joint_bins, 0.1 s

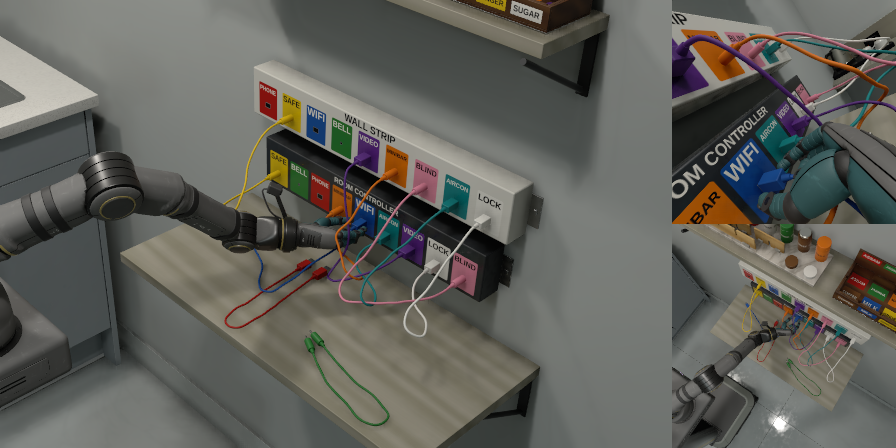R joints 33 61 25 79 25 -50 48, 704 -238 138, 99 -1 -14, -1 -100 0, 16, tips 13 19 104, 12 60 105, 5 35 61. Torso joints 574. Base. Camera -404 -1266 1139, 60 58 -55, 71 -70 3

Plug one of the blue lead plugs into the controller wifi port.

129 123 128 133 130 129 127 51 128 128 128 128 128 128 128 128 128 128 128 128 128
